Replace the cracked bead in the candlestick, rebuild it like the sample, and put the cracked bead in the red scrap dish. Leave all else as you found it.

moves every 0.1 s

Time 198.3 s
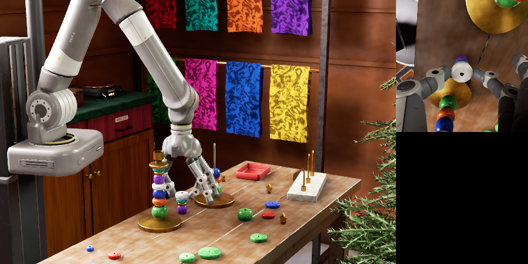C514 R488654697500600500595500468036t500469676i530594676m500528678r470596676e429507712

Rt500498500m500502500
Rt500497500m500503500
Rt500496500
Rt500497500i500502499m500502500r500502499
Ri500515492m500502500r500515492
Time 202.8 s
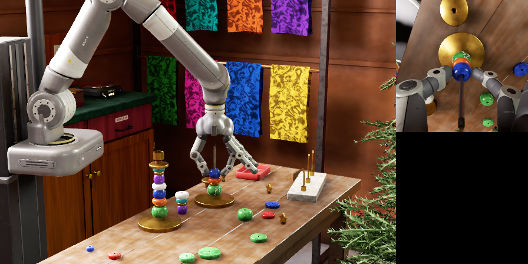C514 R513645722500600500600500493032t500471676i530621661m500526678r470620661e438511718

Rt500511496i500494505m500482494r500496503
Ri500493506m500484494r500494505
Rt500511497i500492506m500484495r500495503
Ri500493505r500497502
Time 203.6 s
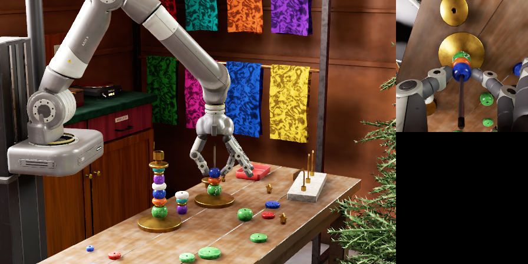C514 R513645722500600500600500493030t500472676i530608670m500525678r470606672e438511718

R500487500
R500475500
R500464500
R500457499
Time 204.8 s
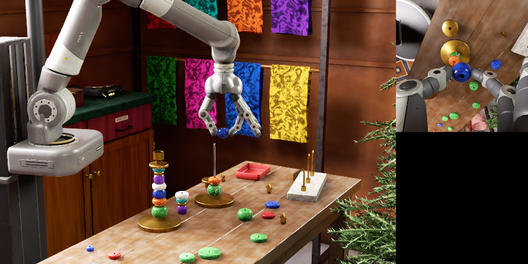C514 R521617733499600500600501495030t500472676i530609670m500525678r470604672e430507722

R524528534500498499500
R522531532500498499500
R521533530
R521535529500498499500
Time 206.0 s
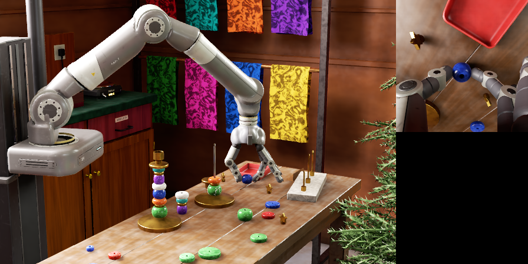C514 R541663762499600499600501502030t500472676i530609670m500525678r470604672e466535735

R500508499
R499504499
hold
hold
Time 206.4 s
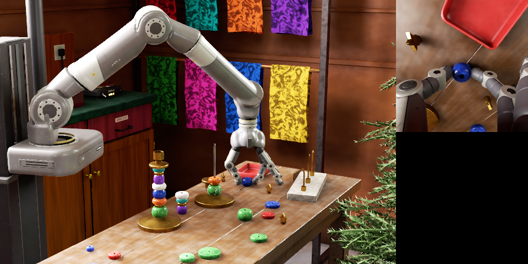C514 R541664761500600500600500502030t500472676i530609670m500525678r470604672e467536735

Rt500508497i500499500m500488496
Rt500503499i500499500m500496499
Rt500499500i500501500m500501500
Rt500498500i500499501m500502500
Rt500497500m500503500
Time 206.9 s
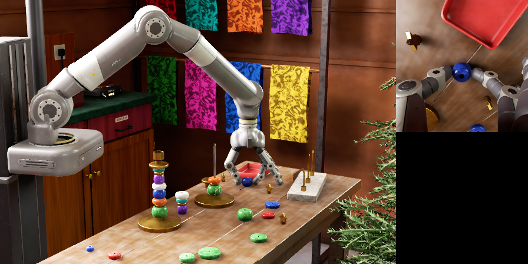C514 R541664761500600500600500502033t500470676i530608670m500527678r470604672e467536735

Rt500496500i500500501m500504500
Ri500501499m500503500
Ri500509493m500502500r500510493
R500498500t500497500i500511492m500503500r500511492
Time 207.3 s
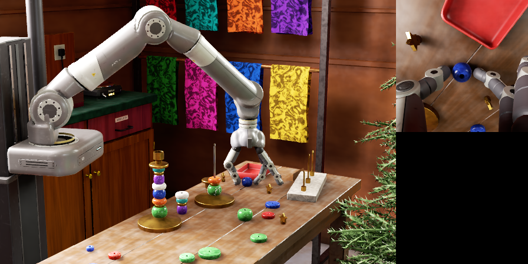C514 R541664761500600500600500502040t500467676i530607671m500531678r470606671e467536735

R500487500r500512492
R499474499500499500500t500496500i500507494m500504500r500512491e491488494
R496463495497496499500i500509492r500509492
R493458491494493499500i500508493r500506495
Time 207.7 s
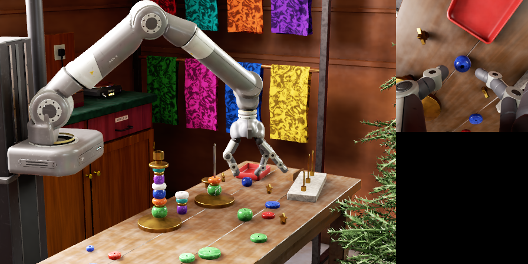C514 R540654760501600498600499505048t500463676i530618663m500535678r470621660e462531733

R489457487491490498500r500503497
R485460482490488498500
R482461478489488497500
R481463476489488497500r500504496
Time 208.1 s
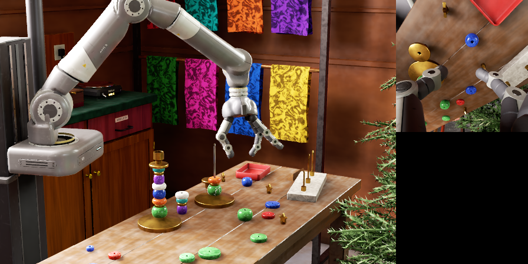C514 R534636753507599485598497521049t500463676i530624657m500535678r470620661e449519734

R480465475489488496500r500505496
R479467472489488496500
R477469471490488495500
R477471470490488495500r500501499
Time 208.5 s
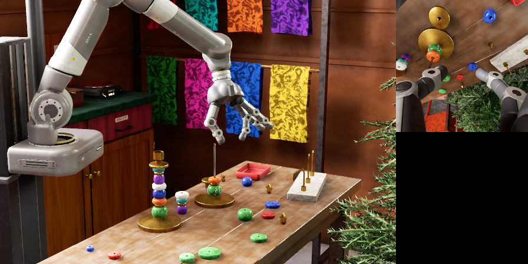C514 R525621741518594472591494540049t500463676i530624657m500535678r470624657e431508732

R476474468490488495500
R475479468491489494500
R477490471493491495500
R482501476494493496500
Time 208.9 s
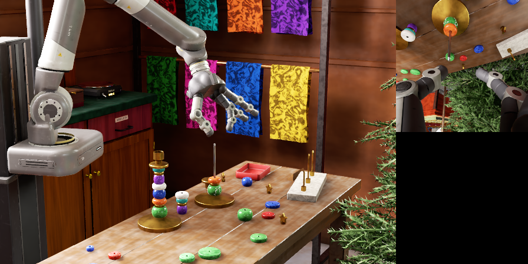C514 R515612727531588465583493556049t500463676i530624657m500535678r470625657e412501728

R491510486496496498500
R496513494
R499508498
R499502500500500500500
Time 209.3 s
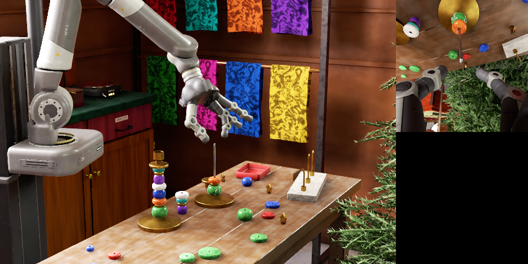C514 R512617723534586463580493559049t500462676i530624657m500535678r470625657e410501728

hold
R500500500
hold
hold
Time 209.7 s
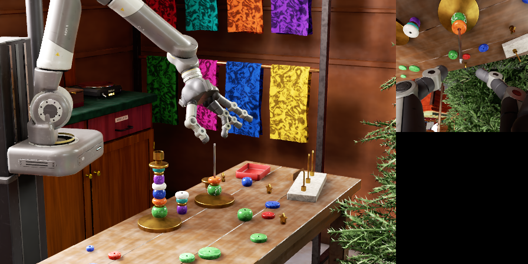C514 R512617723534586463580493559049t500462676i530624657m500535678r470625657e410501728

R500508500
R500518500
R500531499
R500541500
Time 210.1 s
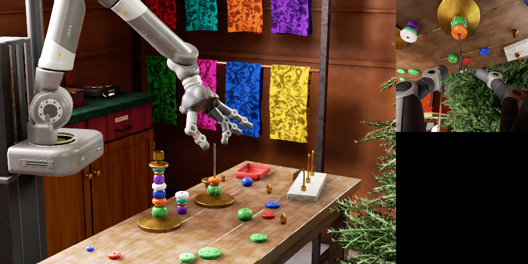C514 R512624723534586463580493559049t500462676i530624657m500535678r470625657e415502729

R499547500
R500547500
R499541500
R499533500t500501500m500499500
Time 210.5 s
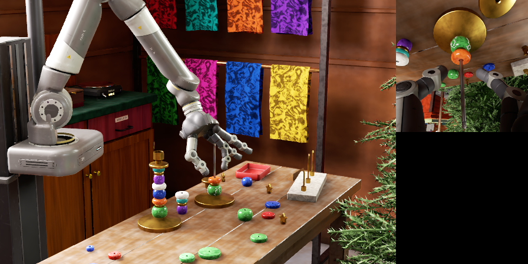C514 R512644723534586463581493559049t500462676i530624657m500535678r470625657e429507732

R500521500t500504499i500499501m500494499r500498502
R500512500t500501500i500501499m500499500r500500499
Rt500504499i500499501m500494499r500499501
Rt500500501i500501499m500501500r500501499
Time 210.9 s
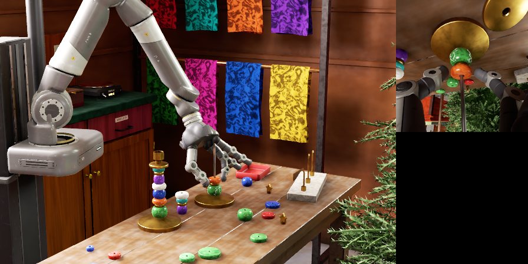C514 R512651723534586463580493559044t500465676i530624657m500532678r470622659e434510734

Rr500504497
Rt500503500m500497500r500502498
Rt500505500
Rt500506500
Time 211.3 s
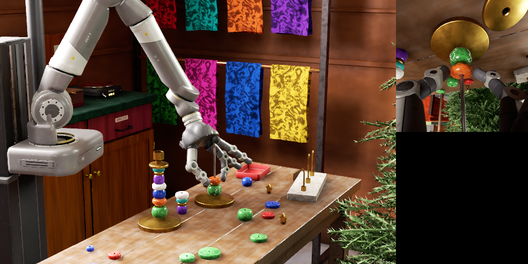C514 R512651723534586463580493559039t500467676i530625657m500529678r470624657e434510734

Rt500505500m500496501
Rt500501499m500500501
Rt500504498i500498502m500494498r500498502
Rt500508498i500493506m500488496r500493506
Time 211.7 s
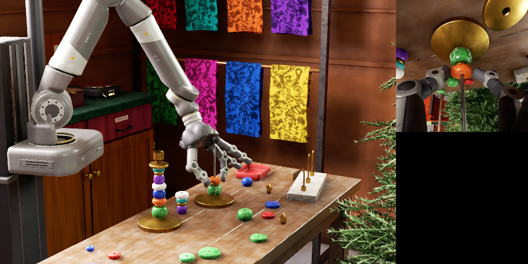C514 R512651723534586463580493559036t500469676i530625657m500528678r470624658e434510734

Rt500511497i500493506m500484494
Ri500492506m500485495r500492506
Rt500511497i500492506m500484495r500492506
Ri500492506r500492506
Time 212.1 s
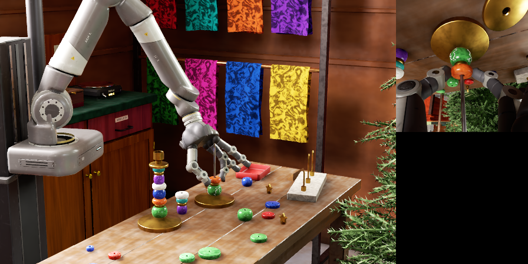C514 R512651723534586463580493559033t500470676i530615665m500527677r470615665e434510734

Ri500492505r500492505
Ri500492505r500492505
R500499500i500492505r500493504
R500494500i500492505r500493504
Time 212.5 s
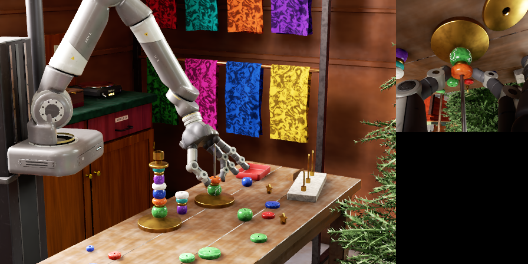C514 R512651723534586463580493559033t500470676i530605671m500527677r470605672e434510734

R500485500
R500472500i500496502r500495502
R500461500
R500455500i500498501r500497501
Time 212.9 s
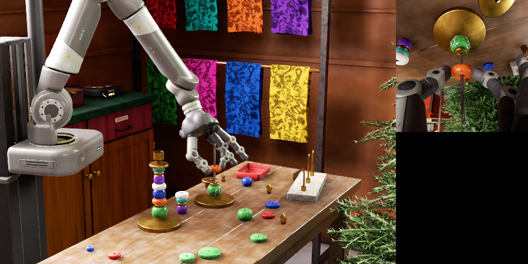C514 R512639723535586463580493559033t500470676i530599675m500527677r470598675e425505731

R500453500i500498501r500496501
R500453500
R501454501
R504463505500499500500
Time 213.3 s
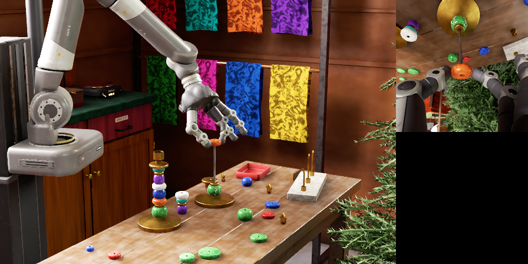C514 R512619723535586464580493559033t500470676i530597676m500527677r470594676e411501728

R508476511500498500500
R515492520499496500500
R521506529499493500500
R524517533500491500500
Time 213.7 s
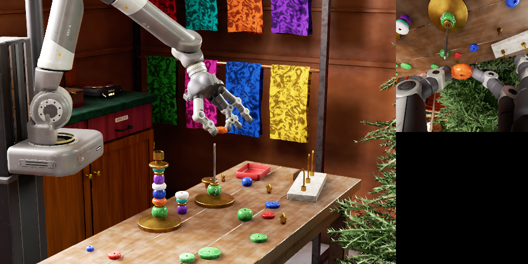C514 R517613730537586465577493563033t500470676i530597676m500527677r470594676e413502729

R523524533500491500500
R522528531500491500500
R521531531500490500500
R520533529501490499500
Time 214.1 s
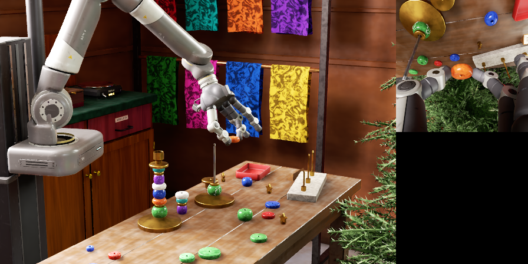C514 R529626746541587471566494575033t500470676i530597676m500527677r470594676e428507734

R519534527501490499500
R518536525501490499500
R516539523500490499500
R513539520500491500500
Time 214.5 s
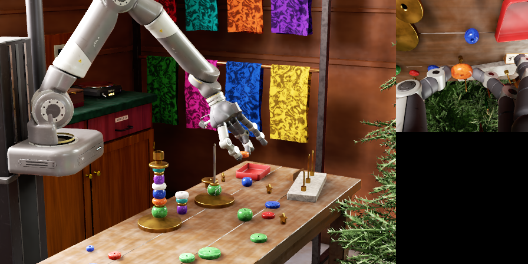C514 R537642757545586477555494583033t500470676i530597676m500527677r470594676e442515740

R510538515501492500500
R506529508501495499500
R502519503
R500508500
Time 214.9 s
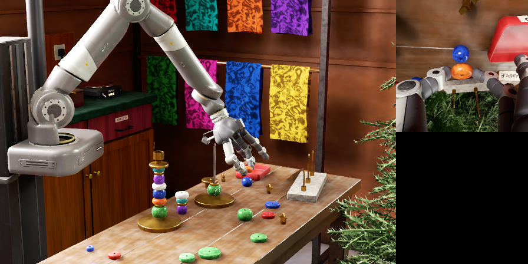C514 R540654762546586481549494587033t500470676i530597676m500527677r470594676e450522745

hold
R499500499500499500500
hold
R500501500
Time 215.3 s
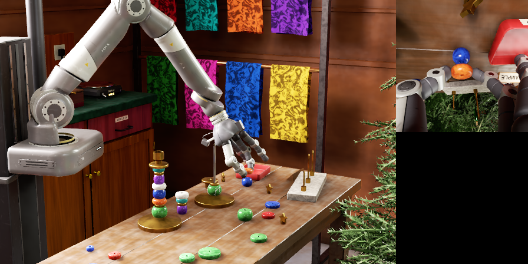C514 R540656762547586481548493588033t500470676i530597676m500527677r470594676e450522745

R500505500
R500509500
R500510499
R500507499t500508498m500488496
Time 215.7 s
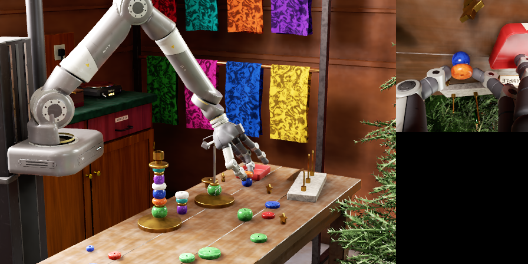C514 R540658762547586481548493588033t500470676i530597676m500527677r470594676e451523746

Rt500503499m500496499
Rt500499500m500501500
Rt500498500m500502500
Rt500497500m500503500
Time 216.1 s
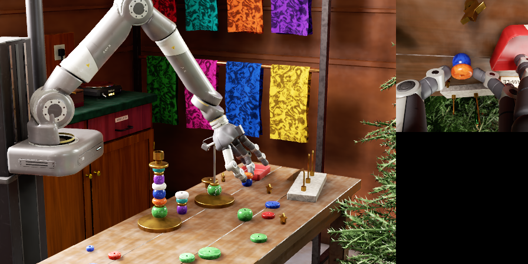C514 R540660762547586481548493588037t500469676i530597676m500529678r470594676e451524747

Rt500496500m500503500
Ri500503498r500504498
Ri500515491m500502500r500514493
R500499500t500497500i500520488m500504500r500522488
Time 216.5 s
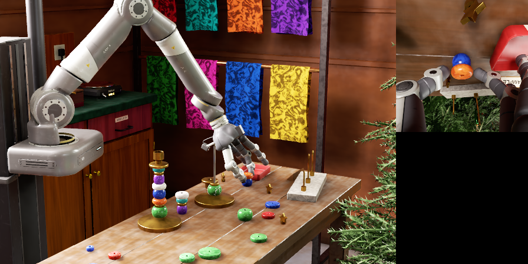C514 R540660762547586481548493588043t500465676i530602673m500532678r470599674e451524747

R500490500t500497500i500516489r500518489
R500478499500501500500t500496500i500512490m500504500r500513491
R496465493500504500500i500505496r500510492
R492456488500508500500i500510491
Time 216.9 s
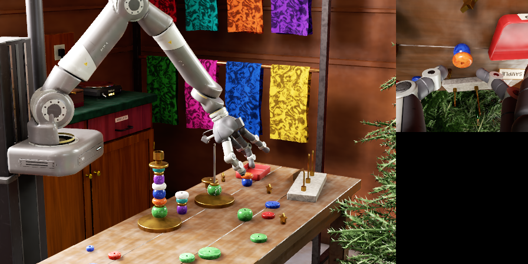C514 R540653761547586480549493587050t500462676i530616664m500536678r470618662e447519743

R487454482500512500500i500509492r500505496
R483456476500514500500i500505496
R481459473500515501500i500505496
R479461470500515501500i500502498
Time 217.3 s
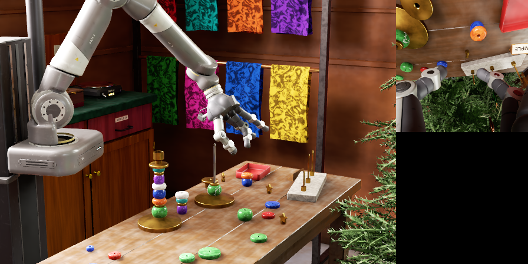C514 R532631751542586472566493575052t500461676i530624658m500537678r470625657e434510737

R478464468500515501500
R476467466499514501500i500501499
R475470463499511500500
R474475462499506500500i500503497
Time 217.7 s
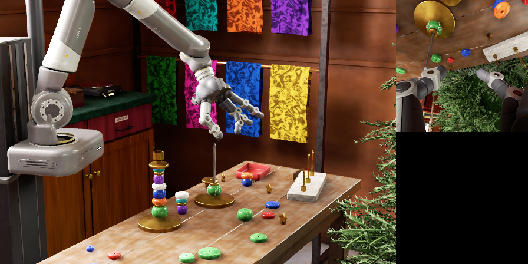C514 R522616736536586464579492561052t500461676i530623659m500537678r470625657e419503731

R475486464500503501500
R479498469
R488508481
R495513492
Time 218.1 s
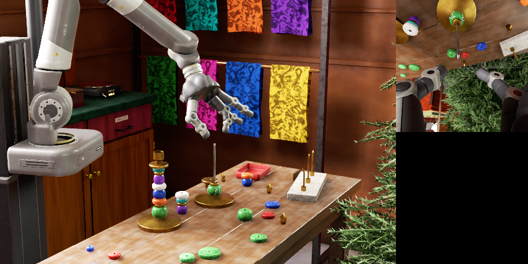C514 R513613724535587464580493559052t500461676i530622659m500537678r470625657e408501728

R499510498
R500504499
hold
hold
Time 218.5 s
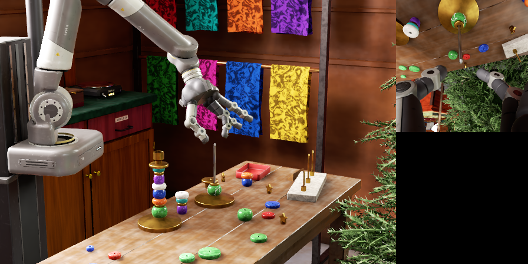C514 R512617723534587464580493559052t500461676i530622659m500537678r470625657e410501728

R500506500
R499515499
R499527499
R500536500
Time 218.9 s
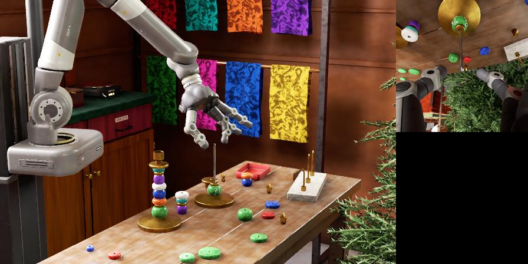C514 R512623723534587463581493559052t500461676i530622659m500537678r470625657e414502729

R500543500
R500545500
R500545500
R499544500
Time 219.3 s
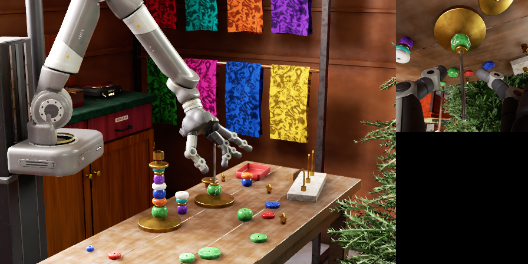C514 R512643723534587463581493559052t500461676i530622659m500537678r470625657e428507732

R499538501
R499531500i500502498
R500520500t500503499m500495499r500498501
R500511499t500501500m500499500r500499500
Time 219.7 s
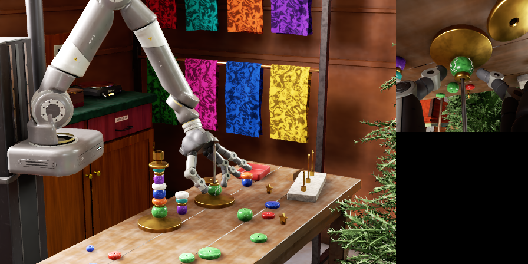C514 R512657723534587463581493559051t500462676i530622660m500536678r470624657e439512737

R499505500t500504500i500502498m500495500r500499501
Rt500500501i500505496m500501501r500502499
hold
Rt500503500i500503497m500497500
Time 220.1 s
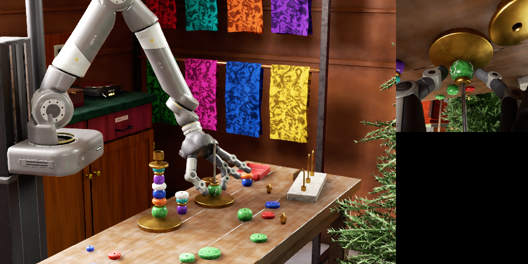C514 R512658723534587463580493559048t500463676i530624658m500534678r470625656e440513737

Rt500505500m500495500
Rt500505500m500495500
Rt500505500m500495500
Rt500505500m500500499
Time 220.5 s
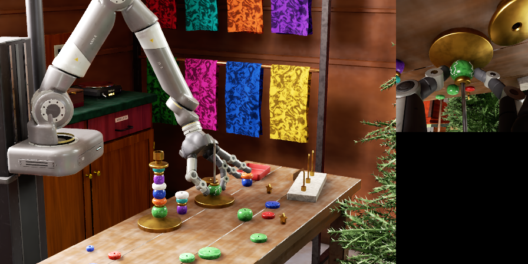C514 R512658723534587463580493559040t500468676i530625657m500531678r470625657e440513737

Rt500503499i500499501m500495499r500499501
Rt500506498i500494505m500489497r500496503
Rt500509497i500493506m500482495r500492507
Rt500510497i500492506r500493506
Rt500511497i500492506m500483495r500492506
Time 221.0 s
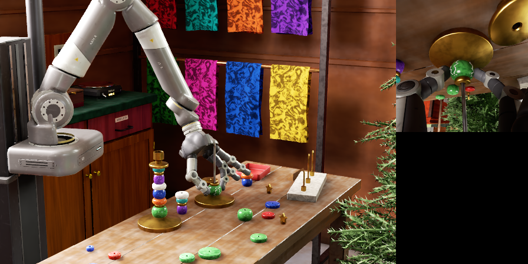C514 R512658723534587463580493559037t500469676i530617663m500529678r470618663e440513737

Ri500492506r500492506
Ri500492505r500492505
Ri500492505r500492505
R500498500i500492505r500492505
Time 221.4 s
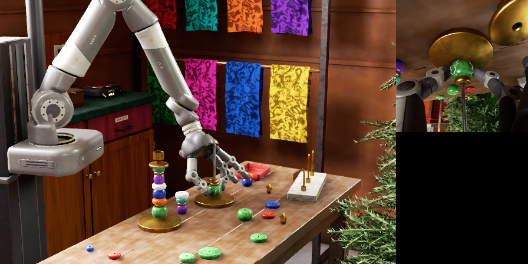C514 R512658723534587463580493559037t500469676i530607670m500529678r470607670e440513737

R500493500i500492505r500492505
R500484500i500492504
R500471500
R500460500i500495502
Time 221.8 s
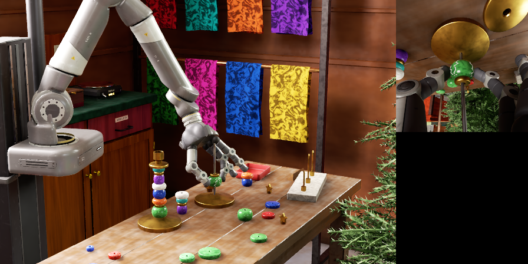C514 R512649723534587464580493559037t500469676i530598675m500529678r470600674e434510735

R500453499
R500451500
R500450500
R501451500
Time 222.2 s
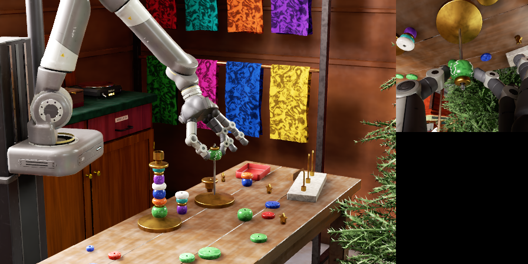C514 R512627723535587464580493559037t500469676i530596676m500529678r470600674e418503729

R501455500
R501461501
R504473508499499500500
R510486517499498500500
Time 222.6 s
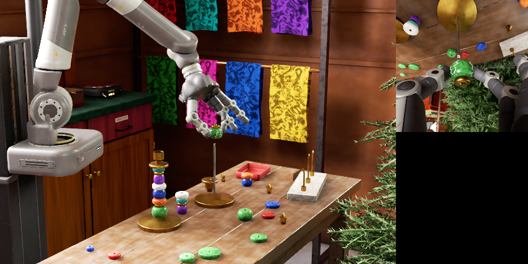C514 R513613725535586464580493560037t500469676i530596676m500529678r470600674e408501728

R517500530500494500500
R521510540500490500500
R521516544500488500500
R522519545500487500500
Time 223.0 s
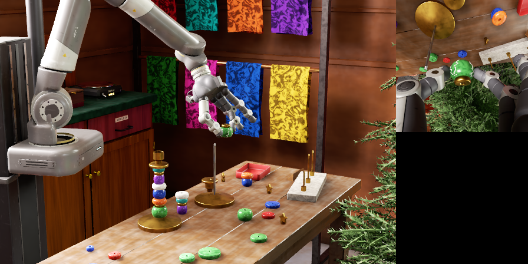C514 R522618743539587469570494571037t500469676i530596676m500529678r470600674e417503731

R522521543500487499500
R521523542501487499500
R520524541501486499500
R521524541500486499500
